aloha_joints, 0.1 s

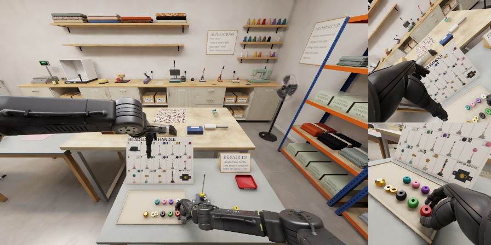R joints 46 29 -95 91 6 -31 102, 448 21 21, -9 49 -87, 98 18 0, 27, tips 13 19 104, 20 59 105, 5 59 105, -8 34 47, -18 35 43. L joints 127 40 -113 118 78 -70 80, 502 113 424, 0 0 -100, -100 0 0, 81, tips 13 10 103, 18 -89 104, 3 -90 105, -11 -90 102, -24 -88 86. Torso joints 821. Base. Camera 144 -2 736, 86 -2 -51, -2 -100 0
[2.216, 0.699, -1.980, 2.065, 1.367, -1.213, 1.403, 1.00, 0.013, 0.010, 0.103, 0.018, -0.089, 0.104, 0.003, -0.090, 0.105, -0.011, -0.090, 0.102, -0.024, -0.088, 0.086, 0.796, 0.510, -1.660, 1.583, 0.105, -0.545, 1.780, 0.33, 0.013, 0.019, 0.104, 0.020, 0.059, 0.105, 0.005, 0.059, 0.105, -0.008, 0.034, 0.047, -0.018, 0.035, 0.043, 0.821, 0.000, 0.000, 0.000]

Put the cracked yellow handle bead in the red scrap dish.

[2.217, 0.699, -1.980, 2.066, 1.367, -1.214, 1.404, 1.00, 0.013, 0.010, 0.103, 0.018, -0.089, 0.104, 0.003, -0.090, 0.105, -0.011, -0.090, 0.102, -0.024, -0.088, 0.086, 0.845, 0.580, -1.649, 1.730, 0.161, -0.638, 1.771, 0.47, 0.013, 0.014, 0.104, 0.020, 0.064, 0.105, 0.005, 0.066, 0.105, -0.008, 0.035, 0.052, -0.018, 0.033, 0.047, 0.821, 0.000, 0.000, 0.000]
